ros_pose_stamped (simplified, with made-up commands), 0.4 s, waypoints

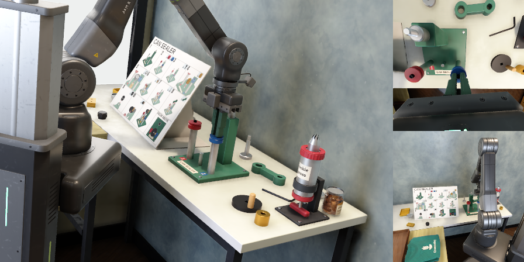R 268 -368 143, 0 0 -100, -63 -78 0, 8. Base. Camera -1194 -546 642, 93 15 -33, 21 -97 14
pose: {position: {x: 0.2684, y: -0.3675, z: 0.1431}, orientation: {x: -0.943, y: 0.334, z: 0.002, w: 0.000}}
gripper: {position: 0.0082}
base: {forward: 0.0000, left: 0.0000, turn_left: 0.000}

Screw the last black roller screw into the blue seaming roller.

pose: {position: {x: 0.2685, y: -0.3685, z: 0.1433}, orientation: {x: -0.943, y: 0.333, z: 0.001, w: -0.001}}
gripper: {position: 0.0222}
base: {forward: 0.0000, left: 0.0010, turn_left: 0.001}
